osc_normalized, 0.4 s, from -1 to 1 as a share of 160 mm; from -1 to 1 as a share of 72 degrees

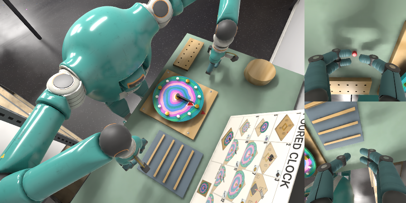R 384 -231 971, 1 1 -100, 0 -100 -1, 22, tips 0 -20 146, 12 19 147, -12 19 147. L 353 292 867, -1 0 -100, 16 -99 0, 16, tips 0 17 130, 12 -16 131, -12 -16 131. Base. Camera 531 -219 1594, -35 25 -90, 74 67 -10

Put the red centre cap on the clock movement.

[0.000, 0.000, 0.000, 0.000, 0.000, 0.000, 0.65, 0.000, 0.000, 0.000, 0.000, 0.000, 0.000, 0.000, 0.000, 0.000, -0.013, 0.001, -0.097, 0.000, 0.000, 0.000, 0.74, 0.000, 0.000, 0.000, 0.000, 0.000, 0.000, 0.000, 0.000, 0.000, 0.000, 0.000, 0.000]
